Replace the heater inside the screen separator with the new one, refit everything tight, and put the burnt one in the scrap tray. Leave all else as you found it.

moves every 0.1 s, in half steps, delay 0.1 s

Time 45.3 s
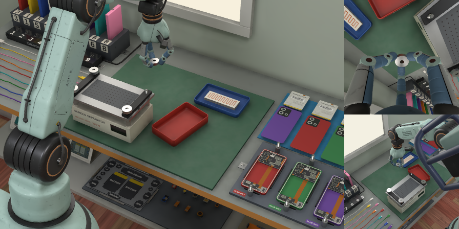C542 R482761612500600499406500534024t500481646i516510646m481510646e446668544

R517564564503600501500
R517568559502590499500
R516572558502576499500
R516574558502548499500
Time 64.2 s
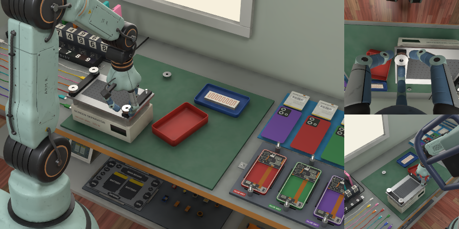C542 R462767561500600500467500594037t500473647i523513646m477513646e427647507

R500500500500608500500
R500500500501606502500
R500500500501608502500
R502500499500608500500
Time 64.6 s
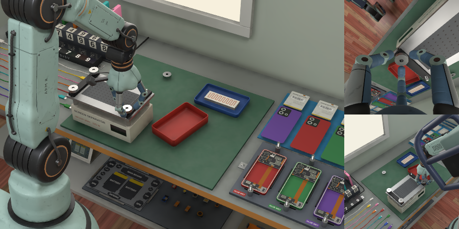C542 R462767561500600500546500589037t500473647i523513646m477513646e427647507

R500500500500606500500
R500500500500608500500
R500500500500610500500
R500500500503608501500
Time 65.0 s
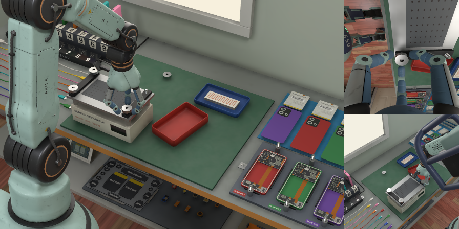C542 R462767561500600500597500526037t500473647i523513646m477513646e427647507

R500500500503606501500
R500500500500608500500
R500500500500606500500
R500500500500598500500
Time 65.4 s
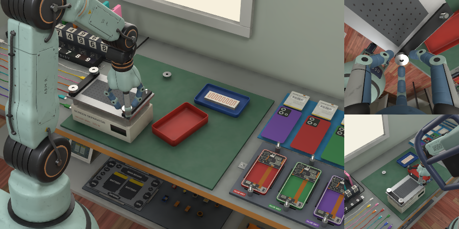C542 R462767561500600500585500448037t500473647i523513646m477513646e427647507

R500500500500582500500
R500500500500554500500
R500500500500524500500
hold
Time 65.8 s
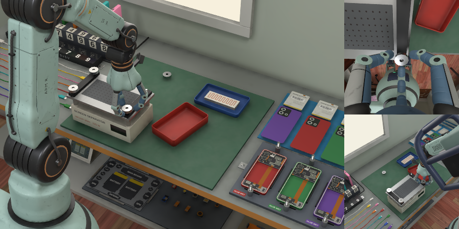C542 R462767561500600500547500412037t500473647i523513646m477513646e427647507

hold
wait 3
R500502500
hold
hold
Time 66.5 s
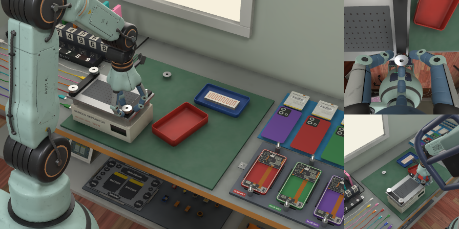C542 R462767561500600500547500412037t500473647i523513646m477513646e427647507

hold
Rt500505500i497498500m504498500
R501500502500498500500
R501500502500494500500t500505500i497498500
R500500500500488500500t500505500i497498500m504498500
R500500500500472500500t500505500i497498500m504498500
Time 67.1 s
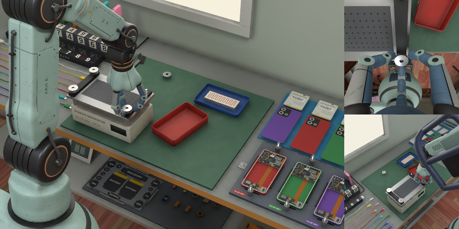C542 R462767561500600500550500414029t500478647i520512646m480511646e427647507

R500500500500452500500t500503500i497498500
R500500500500426500500t500500499i496498500m499500500
R499500498500404500500t500504498i497498499m505498498
R499500498500394500500t500510496i491495496m511494495
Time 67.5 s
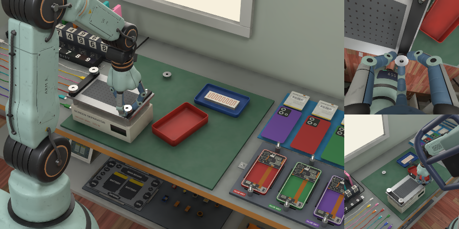C542 R462767561500600500583500444026t500479647i518510647m481510647e427647507

R500500500500392500500t500515493i486491492m517491491
R503500501500392500500t500515493i485490491m517492491
R503498501499392498500t500514494i486489491
R501498502499394498500
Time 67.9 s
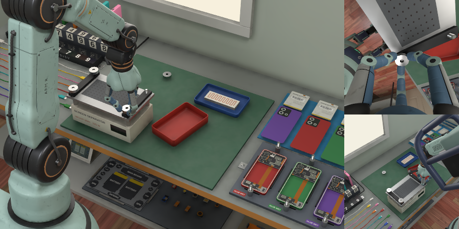C542 R462767561500600500597500522023t500481646i516511646m482508646e427647507

R501498502500390500500
R501498502500392500500
R501498502499390498500
R501498502499390498500
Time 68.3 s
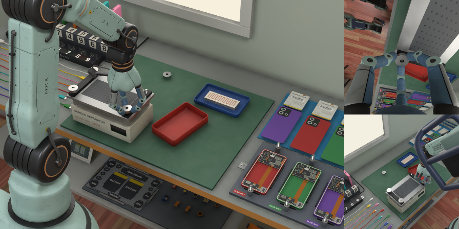C542 R462767561500600500550500587023t500481647i516511646m482508646e427647507

R501498502500392500500m517494492
R501498502500392500500
R501498502500392500500
R499498503500390500500
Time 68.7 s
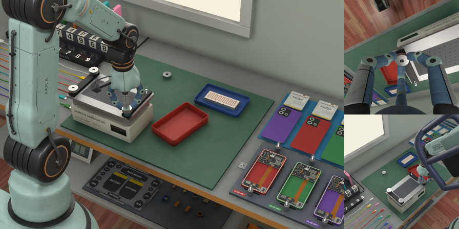C542 R462767561500600500470500595023t500481647i517510646m483509646e427647507

R498498501499392498500
R498498501501390497500
R498498501500390500500i486488491
R498498501500394500500
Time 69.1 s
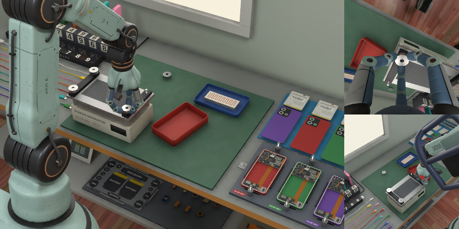C542 R462767561500600500410500543023t500481647i517510646m483509646e427647507

R498498501500392500500
R499498498500390500500
R499498498499394498500
R499498498499410498500
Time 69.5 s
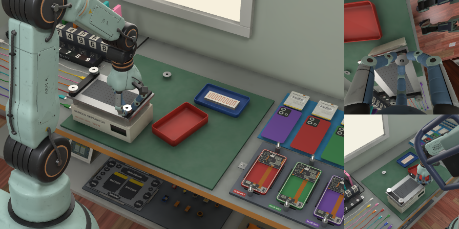C542 R462767561500600500407500463023t500481647i517510646m483509646e427647507

R499498498500432500500
R500498500500460500500
R500498500500486500500
hold
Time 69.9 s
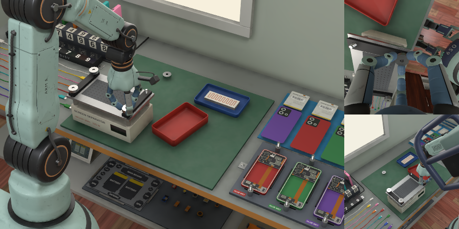C542 R462767561500600500431500428023t500481647i518510646m483509646e427647507

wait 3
R501498497
hold
hold
Rt500507497i492494496m508497497
R499498498500506500500t500500499i499500500m501500500
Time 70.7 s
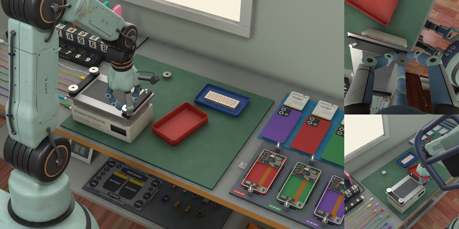C542 R462767561500600500431500428023t500481647i518510646m483510646e427647507

R499498498500530500500t500498500i502501500m498501500
R501498497500558500500t500496500i504502500m496502500
R502500499501582502500t500494500i505503500m495503500
R500500500501598502500t500494499i504503500m495503500
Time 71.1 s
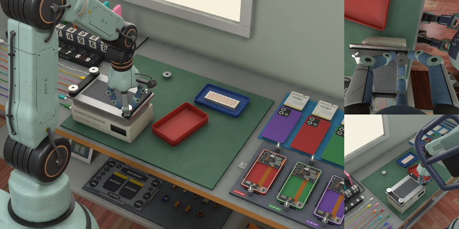C542 R462767561500600500408500460031t500476647i521511646m480511646e427647507

R500500500500606500500t500497500i502502500m497502500
R500500500500606500500m499501500
R500500500501608502500
R500500500501608502500
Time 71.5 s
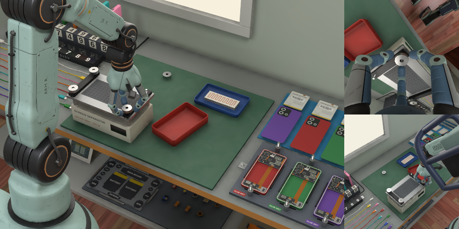C542 R462767561500600500408500539037t500473647i523513646m477513646e427647507

R500500500500608500500
R500500500500610500500
R500500500501610502500
R500500500501606502500
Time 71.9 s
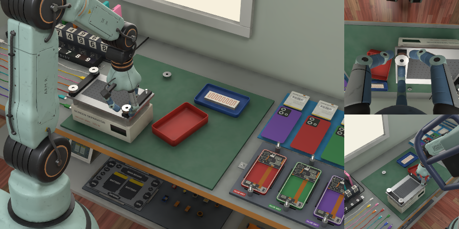C542 R462767561500600500467500594037t500473647i523513646m477513646e427647507

R501500502501606502500
R501500502500608500500
R500500500500610500500
R499500498501608502500
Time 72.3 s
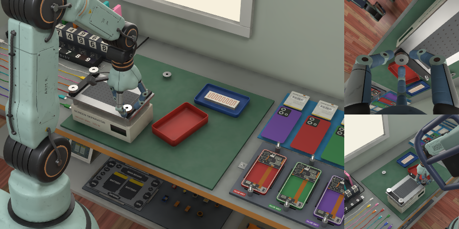C542 R462767561500600500546500589037t500473647i523513646m477513646e427647507

R500500500501608502500
R500500500500608500500
R500500500500608500500
R500500500500608500500
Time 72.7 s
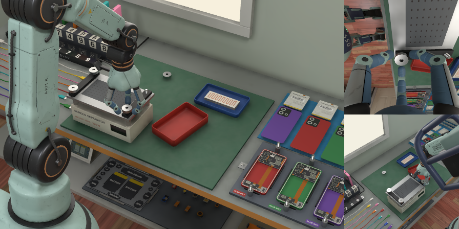C542 R462767561500600500596500526037t500473647i523513646m477513646e427647507

R500500500500608500500
R500500500503610501500
R500500500503610501500
R500500500500604500500
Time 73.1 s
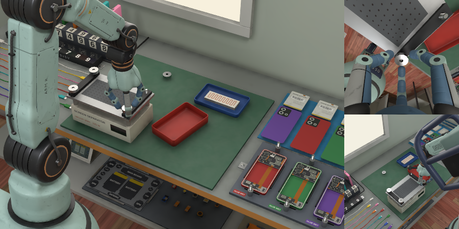C542 R462767561500600501585501447037t500473647i523513646m477513646e427647507

R500500500500588500500
R500500500500570500500
R500500500500538500500
R500500500500512500500
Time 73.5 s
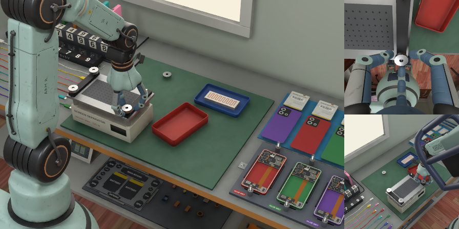C542 R462767561500600500548500412037t500473647i523513646m477513646e427647507

hold
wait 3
R498502501
hold
hold
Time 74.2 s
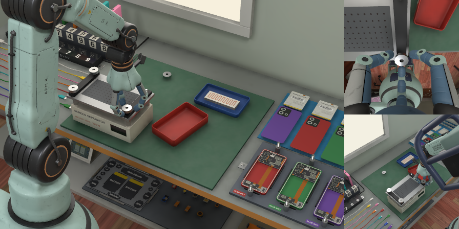C542 R462767561500600500547500412037t500473647i523513646m477513646e427647507

hold
Rt500506500i496498500m504498500
R500500500500498500500
R500500500500494500500t500506500i496498500m504498500
R500500500500488500500t500506500i496498500m504497500
R500500500500472500500t500501500i496498500m504497500
